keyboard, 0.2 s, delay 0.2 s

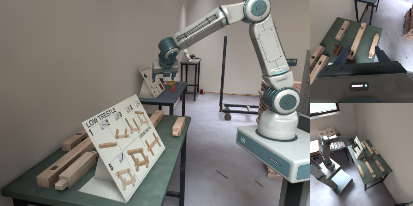R 40 191 1141, -7 67 74, 99 -5 14, 82. Base. Camera 526, 0 27 96, 100 0 0

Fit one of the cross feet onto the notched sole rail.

> w1 B 4 0 0.2
